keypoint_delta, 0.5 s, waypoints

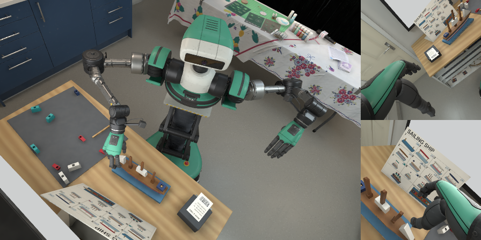R -101 929 416, 14 99 -7, -25 -3 -97, 57, tips 15 9 124, 24 79 125, 6 84 125, -10 40 66, -22 39 60. L 557 782 472, 0 100 0, 70 0 72, 96, tips 15 12 123, 21 -106 124, 4 -106 125, -13 -107 122, -28 -104 102. Base. Camera 1146, 14 81 57, 98 -17 0

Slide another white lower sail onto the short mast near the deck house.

R369568507455502481510503536t500515500i500489500m500483500r500500501l501500500 L500500500 B500500500
